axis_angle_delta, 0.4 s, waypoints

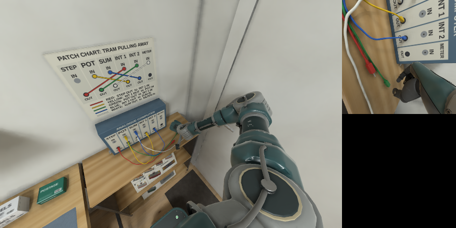R 508 -352 50, 26 -53 -81, 90 44 -1, 9, tips 15 30 124, 15 64 126, 7 44 74, -10 40 66, -21 39 60. Base. Camera 105 -30 734, 59 -38 -71, -54 -84 0

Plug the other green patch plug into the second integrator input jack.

position: 0.1 0.1 -3.3; thumb: 0.0 0.0 0.0; index: 0.0 0.0 0.0; middle: 0.0 0.0 0.0; ring: 0.0 0.0 0.0; little: 0.1 0.0 -0.1
base: 0.0 0.0 0.0
